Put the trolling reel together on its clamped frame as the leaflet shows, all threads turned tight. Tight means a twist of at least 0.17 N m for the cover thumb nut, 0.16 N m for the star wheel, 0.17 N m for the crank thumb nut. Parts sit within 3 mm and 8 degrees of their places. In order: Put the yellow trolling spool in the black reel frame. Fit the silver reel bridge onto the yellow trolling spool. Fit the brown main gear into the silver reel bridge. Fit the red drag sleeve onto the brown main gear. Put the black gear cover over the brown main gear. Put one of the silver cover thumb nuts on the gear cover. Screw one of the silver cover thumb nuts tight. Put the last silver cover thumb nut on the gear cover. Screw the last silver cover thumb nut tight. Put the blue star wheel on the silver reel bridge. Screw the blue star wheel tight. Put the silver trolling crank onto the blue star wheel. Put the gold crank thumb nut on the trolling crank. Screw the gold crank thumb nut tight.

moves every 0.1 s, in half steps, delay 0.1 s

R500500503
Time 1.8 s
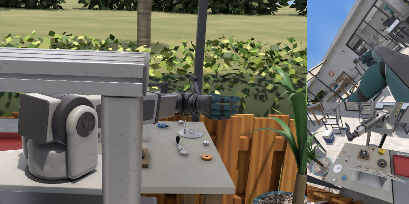C516 R569575517595487473471487405093t515490622i521603619m504605623r487605619l472601598e515585537

R500494503
R498480501e500480500
R500464500e502464499
R501454502e500456500
R500460503e503460500
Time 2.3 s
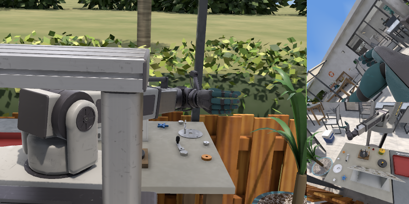C516 R569569517595487473471487405093t515490622i521603619m504605623r487605619l472601598e515581537

R500466503e500466500
R500466503e500466500
R500470503e500470500
Re500484500
hold
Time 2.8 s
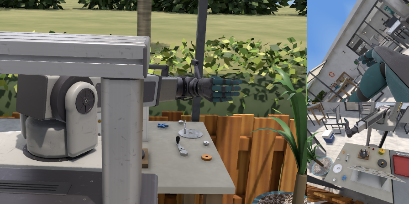C516 R569560517595487473471487405093t515490622i521603619m504605623r487605619l472601598e515571537

hold
hold
hold
R500498500
Rr500499500
Ri501500500m501500500r500485503l500495503
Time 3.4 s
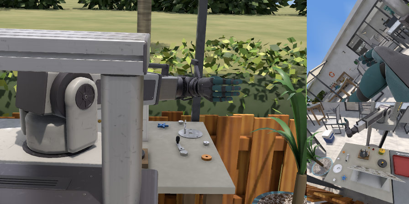C516 R569560517595487473471487405093t515490622i521603619m504605623r487605619l472601598e515570537

Ri502500500r500456498l502473507
Ri502500500m502500500r503436474l506447497
R500500503r504446459l509442475
Rr503473467l507462470
Rr501492481l504485477
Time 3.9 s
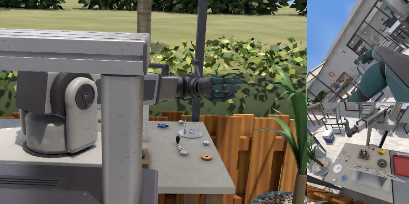C516 R569560517595487473471487405093t515490622i523603619m506605623r489547608l475560603e515570537

Rr500499494l502496491
Rr501499495
R502496506499498498500l502499498
R506490516497492497500r500499498l502499497
R510478531496484493500
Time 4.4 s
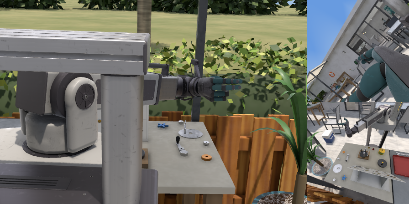C516 R569560517595487473472487405093t515490622i523603619m506605623r492532579l481533574e515570537

R515466545495476488500
R518454564491466487500l501500499
R516442584489456484500
R508432601485450479500
R498424620479444479500
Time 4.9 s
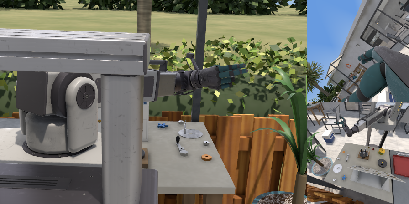C516 R573551530597477495491483402093t515490622i523603619m506605623r491531578l481532571e513566539

R485418639473436478500
R467420655469432476500
R443426667461430476500
R420440674454428477500
R400456672446430477500
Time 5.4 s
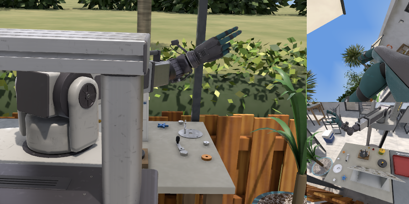C516 R567527573574466558542455421093t515490622i523603619m506605623r491531578l482532571e507558544

R385480664438434480500
R379504648432440482500
R378530628428448483500
R387552602426456484500
R402568576423464490500
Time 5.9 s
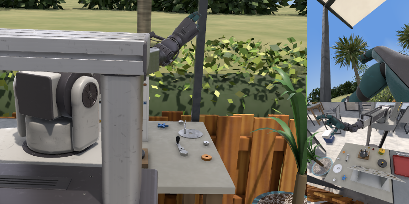C516 R535525617525505597559420489093t515490622i523603619m506605623r491531579l482532571e498548549

R426574553426474500500
R448574534432486513500
R462568520440496522500
R474560507445506528500
R489552491450514527500
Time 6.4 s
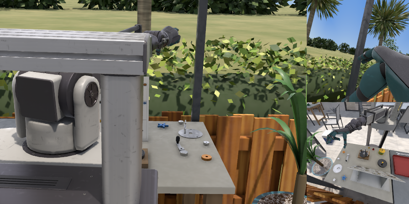C516 R518545629505559580558433546093t515490622i523603619m506605623r491531579l482532571e491537553

R499540480454520523500
R502530472459524520500
R505522469465528517500
R507516468471528512500
R508508469477524510500
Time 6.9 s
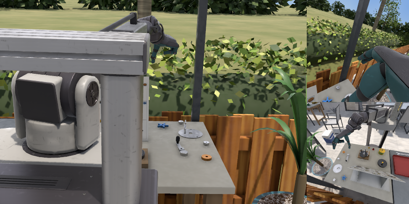C516 R515558623498588547581474553093t515490622i523603619m506605623r491531579l482532571e487527559

R506504474480522507500
R505502478484518506500
R504502486490512503500
R502500493493506501500
hold
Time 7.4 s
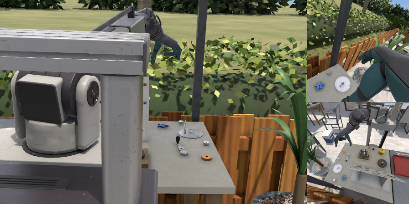C516 R517560615499594533591487539093t515490622i523603619m506605623r491531579l482532571e485522562

hold
R501502502500500500500
hold
hold
R498500501
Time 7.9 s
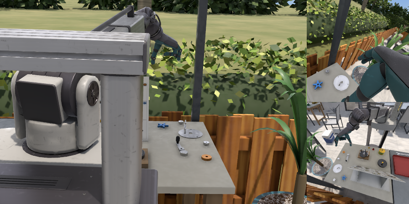C516 R517560614500595531591488539093t515490622i523603619m506605623r491531579l482532571e485522562

B500499500
R498500501
R498500501 B500498500
R496500501 B500497500
R496500501 B501497500
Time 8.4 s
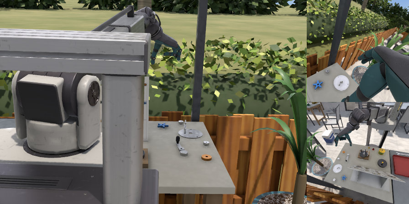C516 R517559614500595531591488539093t515490622i523603619m506605623r491531579l482532571e485522562

R493500501 B501497500
R490500501 B500496500
R490500501 B500495500
R492500499 B500495500
R490502501 B501494500
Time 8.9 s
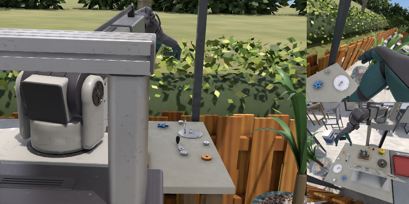C516 R517559614500595531591488539093t515490622i523603619m506605623r491531579l482532571e485522562

R487500500 B501494500
R489502502 B501493500
R486500499 B501492500
R487500500 B500492500
R484500500 B500492500
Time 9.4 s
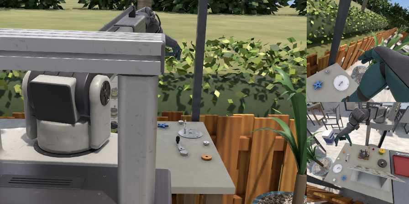C516 R517559614500595531591488539093t515490622i523603619m506605623r491531579l482532571e486522562

R482500500 B501492500
R482502500 B501491500
R483502502 B501490500
R482500500 B501489500
R482500500 B501490500
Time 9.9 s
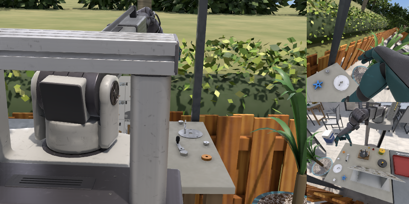C516 R517560614500595531591488539093t515490622i523603619m506605623r491531579l482532571e487522561

R477500498 B501489500
R476500500 B501488500
R479502500 B501488500
R479502500 B502488500
R476500500 B502487500
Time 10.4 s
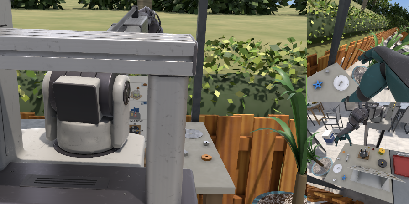C516 R517560614500595531591488539093t515490622i523603619m506605623r491531579l482532571e488522561

R474500501 B501487500
R475500498 B501487500
R472500498 B501486500
R472500501 B501486500
R473500499 B502485500
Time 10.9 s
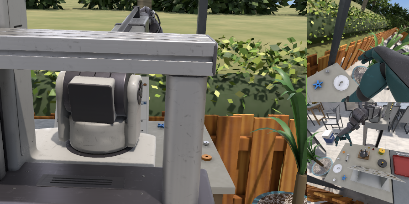C516 R517559614500595531591487539093t515490622i523603619m506605623r491531579l482532571e489522561

R472500498 B502485500
R473502499 B501485500
R470502499 B501485500
R470500499 B502484500
R469500500 B502484500
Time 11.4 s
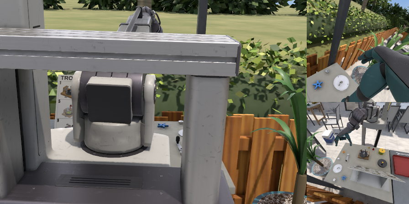C516 R517560614500595532591487539093t515490622i523603619m506605623r491531579l482532571e490522561

R472502501 B501484500
R467500499 B501484500
R469500498 B502484500
R467500499 B502483500
R469502500 B502483500
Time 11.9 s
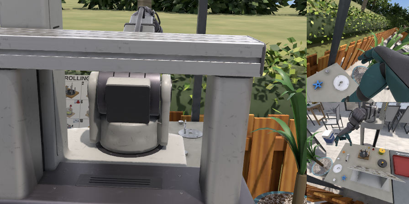C516 R517559614500595532591487539093t515490622i523603619m506605623r491531579l482532571e491522561

R470500499 B501483500
R467500499 B501483500
R466500497 B502483500
R467500499 B502483500
R466502500 B502482500
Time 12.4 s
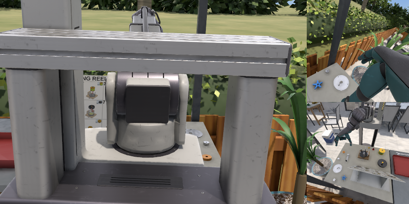C516 R517559614500595532591487539093t515490622i523603619m506605623r491531579l482532571e493522561

R467500499 B502482500
R467500499 B502482500
R467500499 B501483500
R467500499 B501483500
R466500497 B502482500
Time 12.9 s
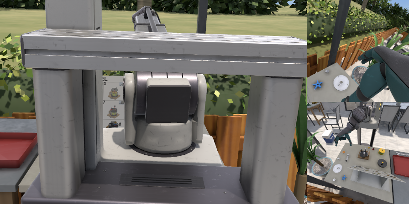C516 R517560615500595531591487539093t515490622i523603619m506605623r491531579l482532571e495522561

R467502499 B502482500
R469502500 B502483500
R467500499 B502483500
R466500497 B501483500
R469500498 B501483500
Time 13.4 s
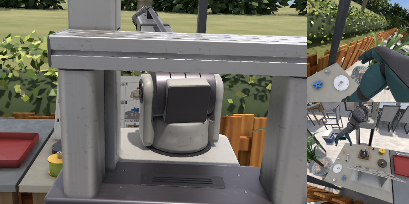C516 R517560614500595532591487539093t515490622i523603619m506605623r491531579l482532571e497522561

R467500499 B502482500
R469500500 B502483500
R469500500 B502484500
R469500498 B502483500
R470502499 B501483500
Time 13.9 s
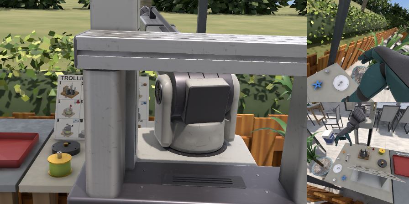C516 R517559614500595531591487538093t515490622i523603619m506605623r491531579l482532571e498522561

R470500499 B501484500
R470500499 B502484500
R470500499 B502484500
R473500499 B501485500
R473500499 B501485500
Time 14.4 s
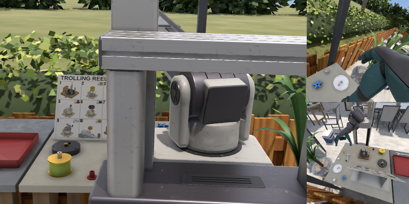C516 R517560614500595531591487538093t515490622i523603619m506605623r491531579l482532571e500522561

R470500499 B502485500
R476500500 B502486500
R474500501 B501486500
R473500499 B501486500
R477500498 B501486500
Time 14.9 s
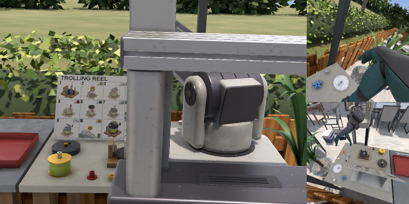C516 R517559614500595531591487539093t515490622i523603619m506605623r491531579l482532571e501522562

R476500500 B501487500
R476500500 B501487500
R479500500 B502488500
R480500498 B502488500
R480500501 B501488500
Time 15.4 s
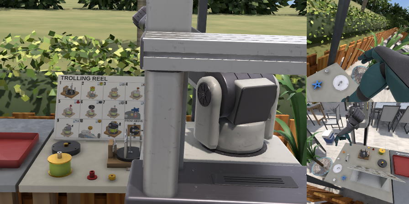C516 R517559614500595531591487538093t515490622i523603619m506605623r491531579l482532571e502522562

R482500500 B501489500
R482500500 B501490500
R482500500 B501490500
R483500499 B501490500
R484500500 B501490500
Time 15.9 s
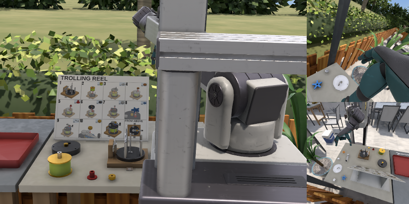C516 R517560614500595531591487539093t515490622i523603619m506605623r491531579l482532571e503522562

R484500500 B501491500
R487500500 B501492500
R484500500 B500492500
R487500500 B500492500
R490500501 B501493500
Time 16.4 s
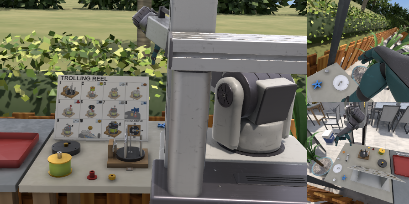C516 R517560614500595531591487539093t515490622i523603619m506605623r491531579l482532571e504522563

R491500502 B501494500
R490500501 B501494500
R492500499 B500494500
R494500500 B500495500
R494498500 B501496500
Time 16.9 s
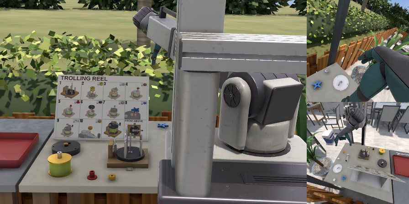C516 R518560614500595531591487539093t515490622i523603619m506605623r491531579l482532571e505522563

R494500502 B501497500
R497500503 B500497500
R497500500 B500497500
R500498500
R500500503 B500499500
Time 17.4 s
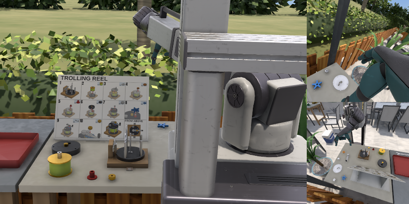C516 R518560614500595531591487539093t515490622i523603619m506605623r491531579l482532571e505522563

hold
R501500502
hold
hold
R485504486498482501500
R465512472497462503500
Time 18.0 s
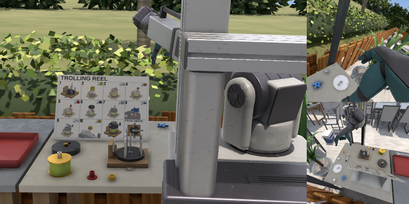C516 R518560614500595531591487539093t515490622i523603619m506605623r491531579l482532571e505522563

R447524453498452501500
R433536444502446499500
R427540439505448496500
R427544439506452495500
R427546439507454496500
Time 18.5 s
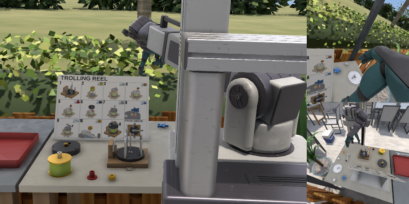C516 R501567602488595529566486573093t515490622i523603619m506605623r491531579l482532571e505529544

R427548439507456496500
R425548438508456493500
R425548440505456493500
R425550440503456495500
R425550440503458495500
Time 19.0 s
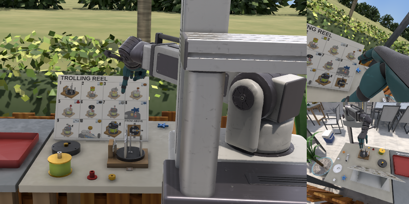C516 R478581583482594529526476594093t515490622i523603619m506605623r491531579l482532571e500542525

R426550442505458493500
R426552442506458495500
R429552442505458496500
R428552441503458495500
R426552442502458493500
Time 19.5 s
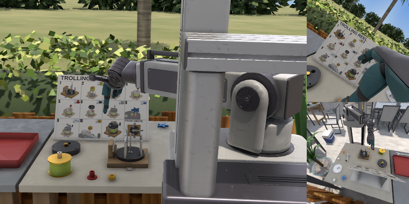C516 R457595567477594526486471595093t515490622i523603619m506605623r491531579l482532571e495554513

R428554443499458493500
R428554446497456490500
R428554446494454487500
R428556446490454482500
R426558448489452478500
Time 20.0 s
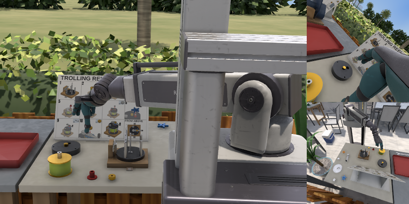C516 R437610551480597515447476581093t515490622i523603619m506605623r491531579l482532571e486564508

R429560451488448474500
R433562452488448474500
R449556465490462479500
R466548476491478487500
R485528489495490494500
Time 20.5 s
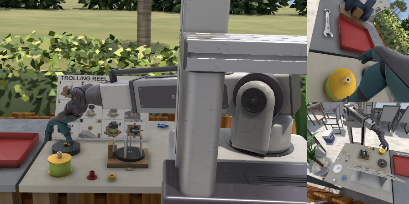C516 R421625539497600503417496556093t515490622i523603619m506605623r491531579l482532571e468571512

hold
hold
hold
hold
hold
